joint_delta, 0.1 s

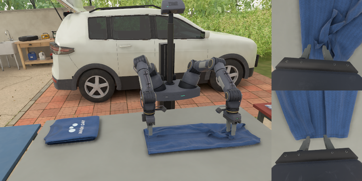R joints 9 60 1 54 -23 65 -89, 635 -295 68, 0 0 -100, 100 1 0, 47. L joints -4 72 -6 38 -17 63 -82, 707 182 58, 13 0 -99, -99 -1 -13, 40. Torso joints 529. Base. Camera 1630 -439 747, -92 7 -38, 9 99 -5

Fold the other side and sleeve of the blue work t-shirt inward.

L506521500489500495499500 B500500500
